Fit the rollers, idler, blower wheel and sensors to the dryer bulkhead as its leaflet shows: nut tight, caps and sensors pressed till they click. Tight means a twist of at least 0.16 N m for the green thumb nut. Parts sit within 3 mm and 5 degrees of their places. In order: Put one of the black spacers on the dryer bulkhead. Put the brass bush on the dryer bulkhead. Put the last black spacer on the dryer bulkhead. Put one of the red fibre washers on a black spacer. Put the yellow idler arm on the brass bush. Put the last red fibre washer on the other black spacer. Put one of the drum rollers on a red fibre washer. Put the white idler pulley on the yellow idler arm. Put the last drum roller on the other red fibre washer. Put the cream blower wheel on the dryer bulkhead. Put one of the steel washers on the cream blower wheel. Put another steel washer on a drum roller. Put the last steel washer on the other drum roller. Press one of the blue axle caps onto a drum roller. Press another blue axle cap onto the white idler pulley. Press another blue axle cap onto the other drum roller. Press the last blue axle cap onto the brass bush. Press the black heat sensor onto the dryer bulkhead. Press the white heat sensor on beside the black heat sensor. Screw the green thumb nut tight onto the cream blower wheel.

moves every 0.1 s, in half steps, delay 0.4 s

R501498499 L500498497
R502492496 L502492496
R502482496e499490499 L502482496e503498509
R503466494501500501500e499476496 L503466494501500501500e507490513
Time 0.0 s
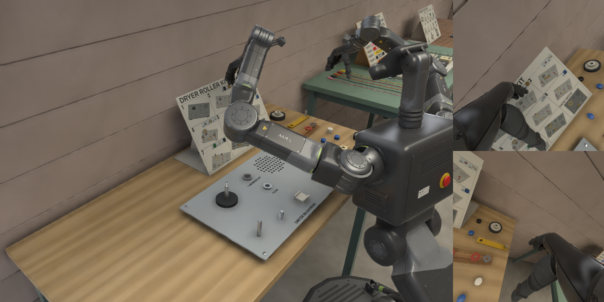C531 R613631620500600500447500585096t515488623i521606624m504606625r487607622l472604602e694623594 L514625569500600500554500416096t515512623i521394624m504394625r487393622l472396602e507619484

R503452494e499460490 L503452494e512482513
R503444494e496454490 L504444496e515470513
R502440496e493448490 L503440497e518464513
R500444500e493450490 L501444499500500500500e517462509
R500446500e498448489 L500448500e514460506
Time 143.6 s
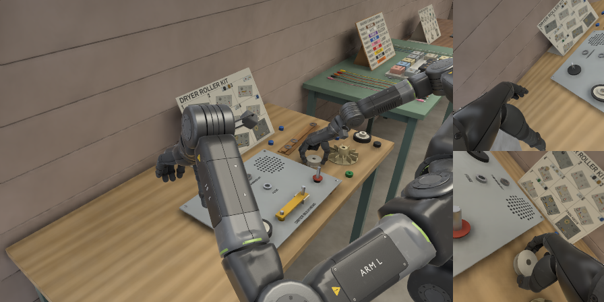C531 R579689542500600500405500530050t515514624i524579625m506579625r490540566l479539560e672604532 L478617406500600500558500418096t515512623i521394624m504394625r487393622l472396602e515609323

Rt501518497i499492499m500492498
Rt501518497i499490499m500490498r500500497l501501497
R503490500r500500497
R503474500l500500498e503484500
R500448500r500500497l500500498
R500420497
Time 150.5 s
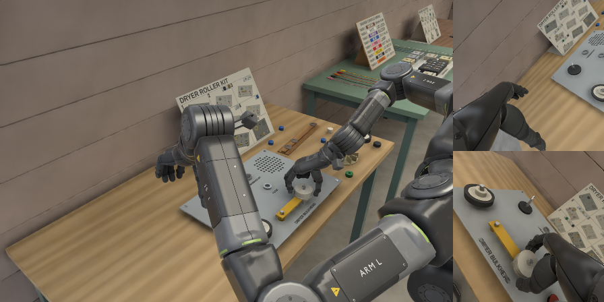C531 R557678482500600500405500530062t515508625i524586626m507585626r490540561l478540554e634607530 L478617406500600500558500418096t515512623i521394624m504394625r487393622l472396602e515608323

R541428549500506500500t500511500i500490500m500489500e569448515
R560450573500506500500t500511500i500489500m500489500e599460514
R570474586499508499500t500504499i500499499m500498499
R575488594500508500500t500499500i500498500m500498500
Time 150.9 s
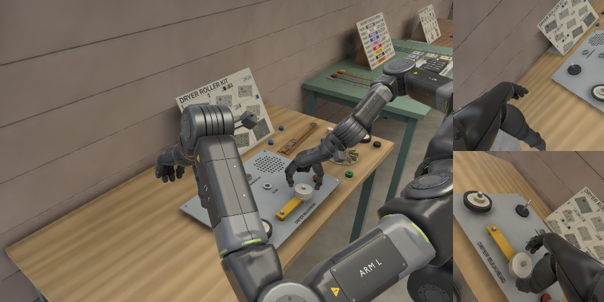C531 R558671483500600500405500531063t515507624i524586626m507586626r490540564l478540558e636602530 L478617406500600500558500418096t515512623i521394624m504394625r487393622l472396602e515608323

R575502591500508500500t500499500i500498500m500499500
R574510593500508500500t501507499i499493499m500494499r500500499l500500499
R574514593500508500500t500502500i500498500m500499500r500501500l500500501
R574514593500506500500t500503500i500498500m500499500r500501500l500500501e604504473
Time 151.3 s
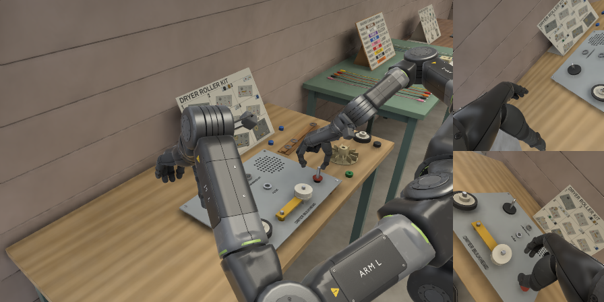C531 R567660495500600500406500535043t515518624i524576626m506575626r490540566l479539559e653594533 L478617406500600500558500418096t515512623i521394624m504394625r487393622l472396602e515609323

R574514593500506500500t500499501i500501501m500502501r500500501
R574512593500508500500m500501500
R574514593500508500500i500501500
R572514591501508499500
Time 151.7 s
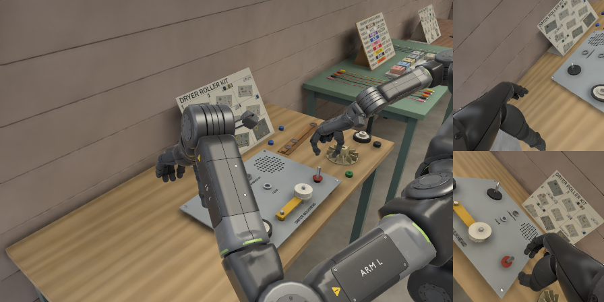C531 R581661513500600500408500540037t515520624i523572625m506572625r490540566l479539559e677596531 L478617406500600500558500418096t515512623i521394624m504394625r487393622l472396602e515609323

R572514594501508499500
R574514593500508500500
R574512593500508500500
R572512591500508500500
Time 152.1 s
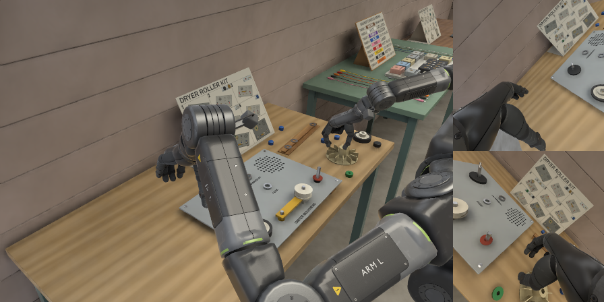C531 R595664531500600499410500544039t515519625i524573626m507574625r490540567l479539560e694598524 L478617406500600500558500418096t515512623i521394624m504394625r487393622l472396602e516608323

R571514593500506500500
R571514593500506500500
R572514594501508499500
R572514591501508499500
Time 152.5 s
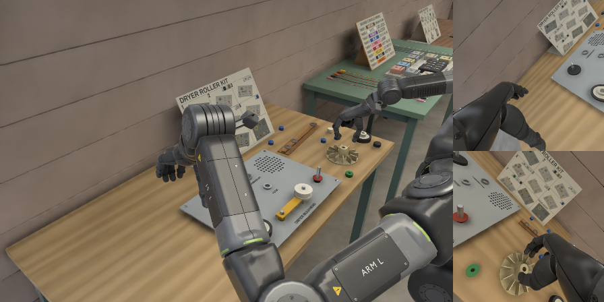C531 R609667549500600499413500549039t515519625i524574625m507574625r490540567l479539560e704599518 L478617406500600500558500418096t515512623i521394624m504394625r487393622l472396602e515608323

R571516590501508499500
R565518584500506500500
R557520575
R544522555503502500500
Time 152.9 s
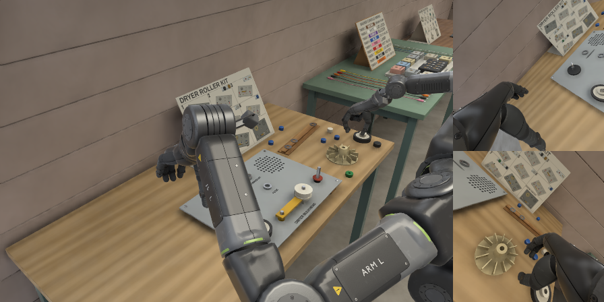C531 R623670567500600499415500553039t515519625i524574625m507574625r490540567l479539560e707599516 L478617406500600500558500418096t515512623i521394624m504394625r487393622l472396602e515608323

R529522536503502500500
R515516519
hold
hold
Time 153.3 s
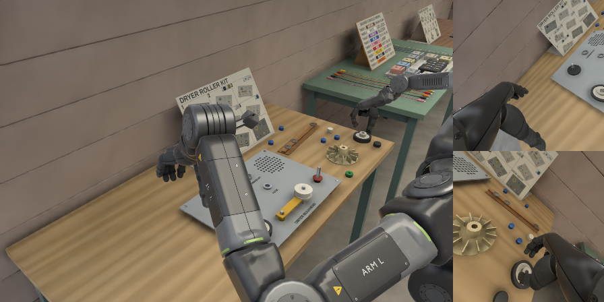C531 R636674584500600499417500556039t515519625i524574625m507574625r490540567l479539560e705600517 L478617406500600500558500418096t515512623i521394624m504394625r487393622l472396602e515608323

hold
hold
hold
R499498499
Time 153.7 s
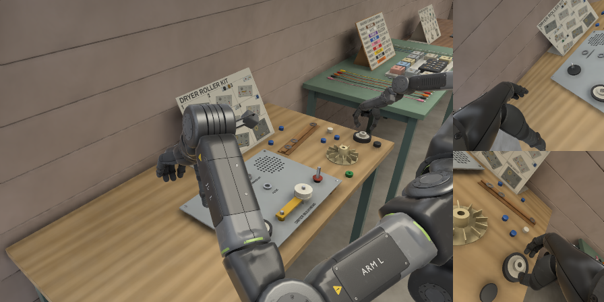C531 R640677589499600500418500557039t515519625i524574625m507574625r490540567l479539560e703600519 L478617406500600500558500418096t515512623i521394624m504394625r487393622l472396602e515608323

R497498497
hold
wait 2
R499506499
R499516499
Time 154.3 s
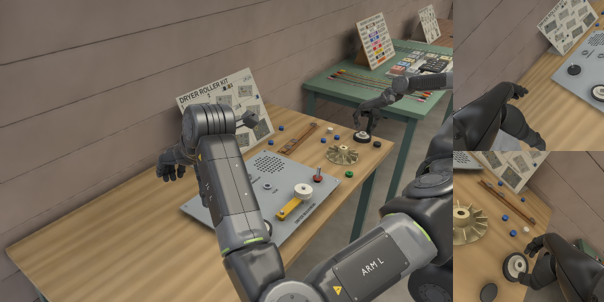C531 R640677589500600500418500557039t515519625i524574625m507574625r490540567l479539560e703600519 L478617406500600500558500418096t515512623i521394624m504394625r487393622l472396602e515608323

R499528499
R500532500t500504500i500497500m500497500
R500528500500500497500t500506500i500495500m500495500
R499520499t500506500i500495500m500495500
R499510499t500506500i500495500m500495500
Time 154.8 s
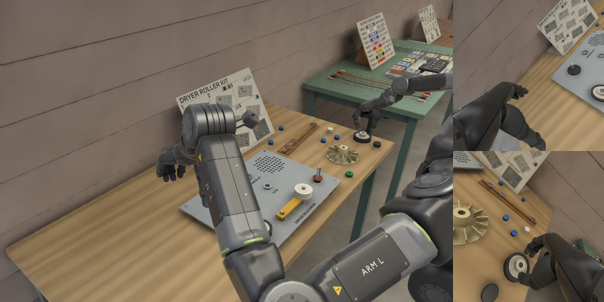C531 R640679588500600500418500557039t515519625i524574625m507574625r490540567l479539560e703600519 L478617406500600500558500418096t515512623i521394624m504394625r487393622l472396602e515608323

R500504500t500505500i500495500m500495500
Rt500505500i500495500m500495500
Rt500502500i500494500m500495500
Rt500504498i500498499m500498499r500500499l500500499
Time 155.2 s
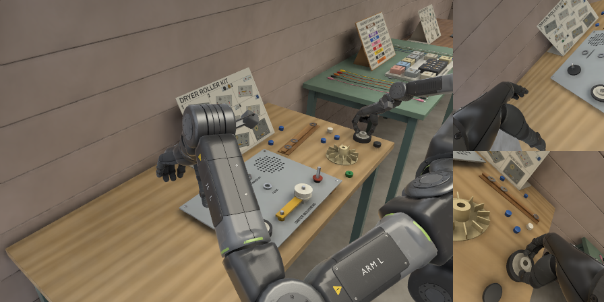C531 R640684589500600500418501557031t515524625i524570626m507570625r490540567l479539560e701601520 L478617406500600500558500418096t515512623i521394624m504394625r487393622l472396602e515608323

Rt500511497i499496499m500496498r500500497l500500498
Rt501518495i499494498m499494497l501500497
Rt502518495i499492498m499493497r500500497
Rt502518495m499491497r500500497l501501497
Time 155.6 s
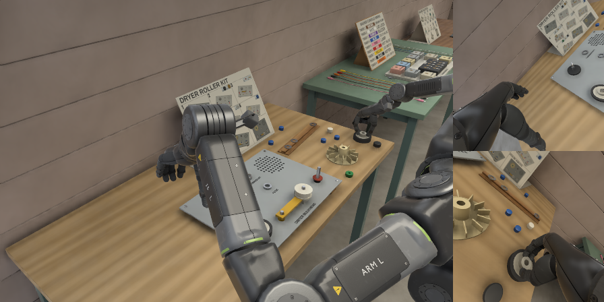C531 R640685589501600500418501557022t515528625i524565626m507565626r490540567l479539560e700601521 L478617406500600500558500418096t515512623i521394624m504394625r487393622l472396602e515608323

R496488496i498491497r500500497
R493474493t501515496i499493498m500492498r500500497l500500498
R481456477501498501500t501512497i499494498m500494498r500500497l500500498
R463444452500492500500l500500498
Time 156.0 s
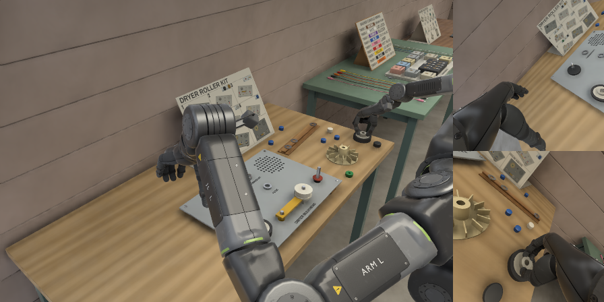C531 R640685589501600500418501557019t515530624i524564626m506565625r490540564l479539557e700601521 L478617406500600500558500418096t515512623i521394624m504394625r487393622l472396602e515608323

R444442429500488500500t501514496i499493498m500493497r500501497l500501498
R433450415500484500500t501516495m500492497l500501498
R425460406499482501500t502518494i499492497m500491496
R424468404499482501500r499501499l500501499
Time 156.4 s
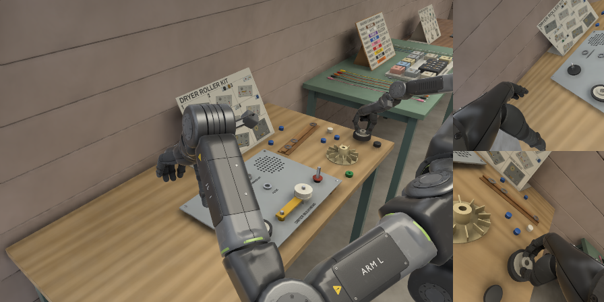C531 R638681587501600500418500557019t515530624i524564625m506565626r490540560l479540555e702601519 L478617406500600500558500418096t515512623i521394624m504394625r487393622l472396602e515608323

R421474404499482501500l500501499
R422476403500482500500i498492498r499501499
R422476403500482500500
R424476404500482500500
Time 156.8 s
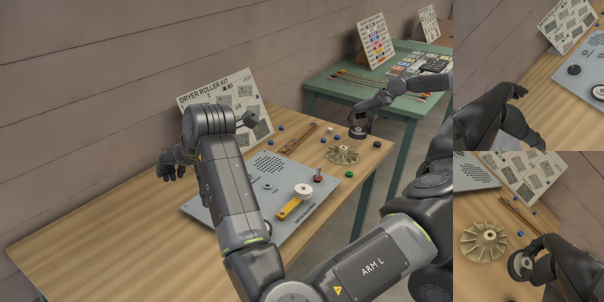C531 R626672572500600500413500549019t515530624i524564625m506565625r491541557l479541552e707600516 L478617406500600500558500418096t515512623i521394624m504394625r487393622l472396602e515608323

R424476404499482501500
R422476403499480501500e457494530
R422476403499480501500e445494532
R422476403500482500500e437490535
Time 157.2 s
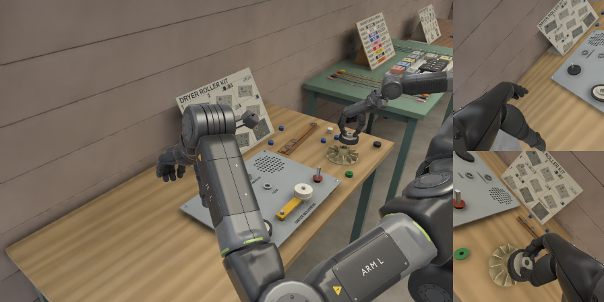C531 R612667553500600501407500538019t515530624i524564625m506565625r490542556l478542551e705599518 L478617406500600500558500418096t515512623i521394624m504394625r487393622l472396602e515608323

R425480403499482499500
R424480404500482500500
R428488409499484501500
R435498416499488501500
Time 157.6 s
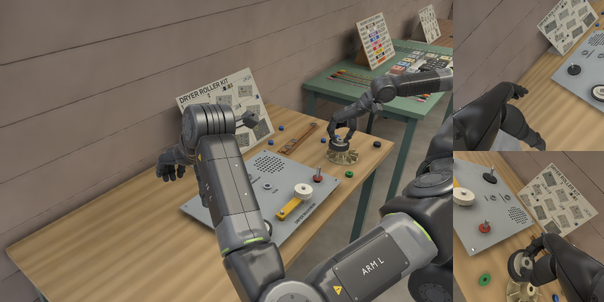C531 R597662534499600500403499526019t515530624i523564625m506565625r490542556l478542551e697599523 L478617406500600500558500418096t515512623i521394624m504394625r487393622l472396602e516608323

R451508436499492501500
R467516459
R484516480
hold
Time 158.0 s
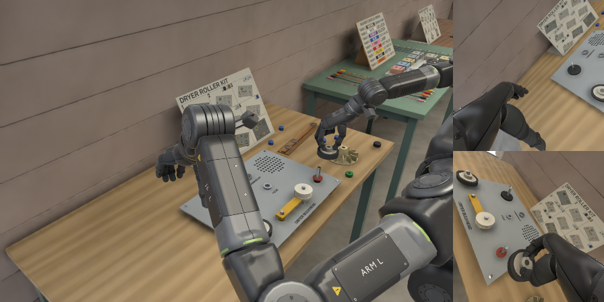C531 R582659516500600500401500514019t515530624i523564625m506565625r490542556l478542551e682598529 L478617406500600500558500418096t515512623i521394624m504394625r487393622l472396602e515608323

R501502499
hold
hold
hold
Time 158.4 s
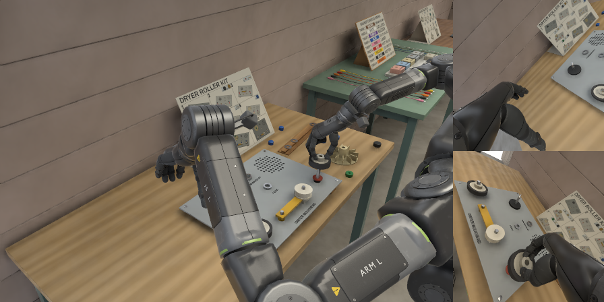C531 R574662506500600500401500511019t515530624i523564625m506565625r490542556l478542551e672600532 L478617406500600500558500418096t515512623i521394624m504394625r487393622l472396602e515608323

hold
R504498502
Re503492500
hold
Rt501517495r500501499
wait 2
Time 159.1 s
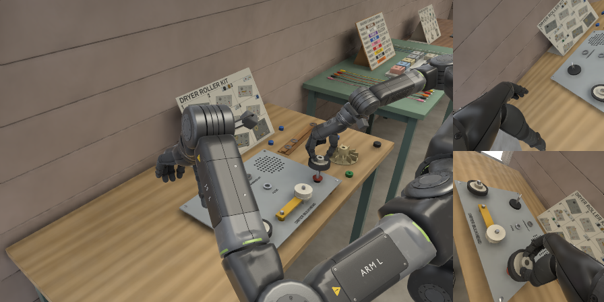C531 R574662506499600499401499511019t515530624i523564625m506565625r490542556l478542551e672600532 L478617406500600500558500418096t515512623i521394624m504394625r487393622l472396602e515608323

hold
hold
hold
R501500501501500499500
R503504500504500499500
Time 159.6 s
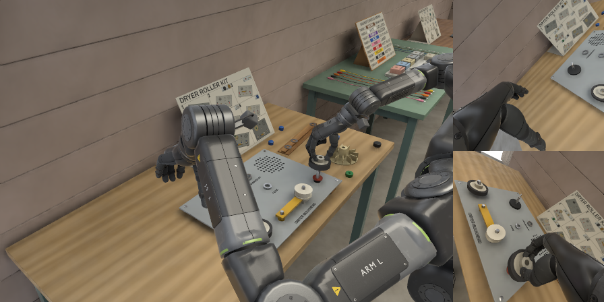C531 R575662506499600499401499511019t515530624i523564625m506565625r490543556l478542551e672599532 L478617406500600500558500418096t515512623i521394624m504394625r487393622l472396602e516608323

R503506500
R501508499
R501508499
R500510500
R501508501
R501508501
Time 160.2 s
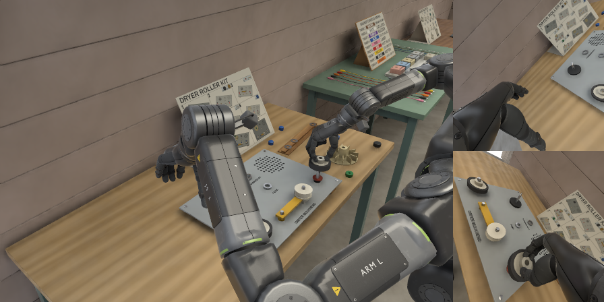C531 R575663506500600501401500511019t515530624i523564625m506565625r490543556l478542551e671599532 L478617406500600500558500418096t515512623i521394624m504394625r487393622l472396602e516608323

R503506500
hold
hold
hold
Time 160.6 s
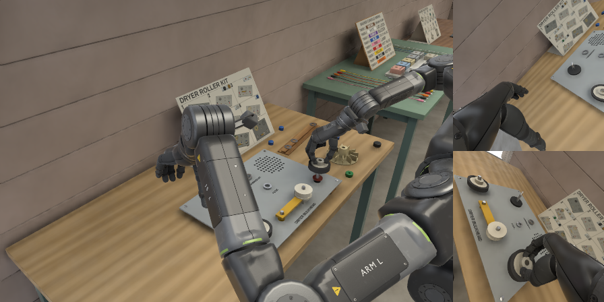C531 R575665506500600501401500511019t515530624i523564625m506565625r490543556l478542551e671600532 L478617406500600500558500418096t515512623i521394624m504394625r487393622l472396602e515608323

R501506501
R501514501
R500522500
R501526499
R503528500
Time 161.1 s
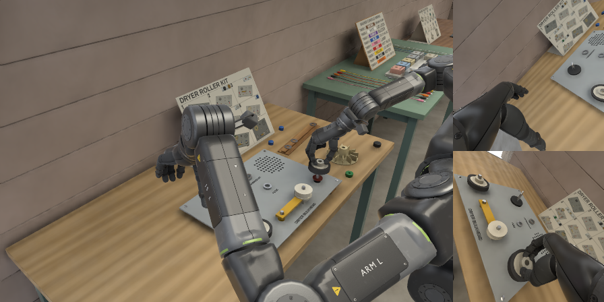C531 R575666506500600501401500511019t515530624i523564625m506565625r490543556l478542551e671601532 L478617406500600500558500418096t515512623i521394624m504394625r487393622l472396602e515608323

R503528500
R501520501
R500512500t500513496i499494498m500493497
R500504500t500504499i500498499m500498499
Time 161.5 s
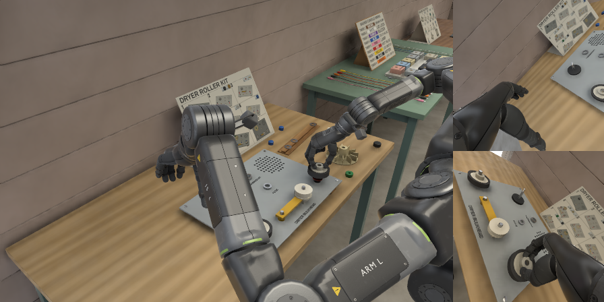C531 R575670506500600501401500511019t515530624i523564625m506564625r490543556l478542551e670602532 L478617406500600500558500418096t515512623i521394624m504394625r487393622l472396602e515608323

R503502500t500499500i500501500m500501500
R503502500t500499500m500501500
Rt500499500i500502500m500502500
Rt500498500i500502500m500502500
